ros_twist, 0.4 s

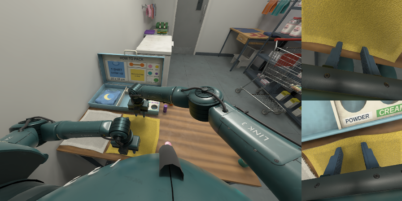R 486 132 39, 7 -1 -100, -1 -100 0, 39. L 270 139 38, 0 0 -100, 0 -100 0, 39. Base. Head 8 45. Camera 110 12 556, 70 10 -71, 14 -99 0

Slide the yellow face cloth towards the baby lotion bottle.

right_twist: {linear: {x: 0.000, y: 0.001, z: -0.038}, angular: {x: -0.01, y: 0.01, z: 0.00}}
right_gripper: {position: 0.039}
left_twist: {linear: {x: -0.002, y: -0.001, z: -0.040}, angular: {x: 0.00, y: 0.00, z: 0.00}}
left_gripper: {position: 0.039}
cmd_vel: {linear: {x: 0.000, y: 0.000}, angular: {z: 0.000}}
head: {pan: 0.00, tilt: 0.00}
